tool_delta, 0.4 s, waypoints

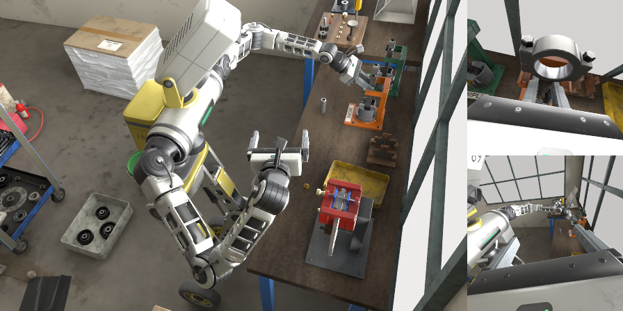R 41 739 672, 16 18 97, 99 -9 -15, 110. L 413 1040 1172, 77 57 -29, -35 -1 -94, 24. Base. Camera 1989, -8 76 64, 100 10 0

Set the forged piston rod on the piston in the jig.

R500499500 L493502504500500500476
